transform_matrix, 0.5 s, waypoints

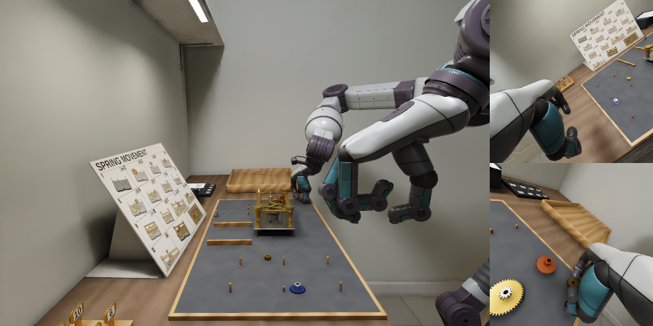R 609 -298 9, 0 0 -100, 27 -96 0, 8, tips 24 38 133, 27 77 135, 9 54 79. L 635 473 209, 0 0 -100, -100 9 0, 19, tips 25 -31 133, 25 -85 136, 9 -55 92. Base. Camera 794 851 357, 3 -99 -16, -100 -2 -3
right matrix: 0.963 0.270 -0.004 0.609 0.270 -0.963 0.002 -0.298 -0.003 -0.003 -1.000 0.009; gripper: 0.008; thumb: 0.024 0.038 0.133; index: 0.027 0.077 0.135; middle: 0.009 0.054 0.079
left matrix: -0.091 -0.996 0.001 0.635 -0.996 0.091 0.002 0.473 -0.002 -0.001 -1.000 0.209; gripper: 0.019; thumb: 0.025 -0.031 0.133; index: 0.025 -0.085 0.136; middle: 0.009 -0.055 0.092
base: 0.000 0.000 0.000

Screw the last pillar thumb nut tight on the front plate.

right matrix: 0.920 0.392 -0.020 0.624 0.392 -0.920 -0.002 -0.287 -0.019 -0.007 -1.000 0.047; gripper: 0.000; thumb: 0.024 0.043 0.131; index: 0.028 0.071 0.133; middle: 0.009 0.056 0.078
left matrix: -0.091 -0.996 0.001 0.636 -0.996 0.091 0.002 0.473 -0.002 0.000 -1.000 0.209; gripper: 0.018; thumb: 0.024 -0.031 0.133; index: 0.025 -0.085 0.135; middle: 0.009 -0.054 0.092
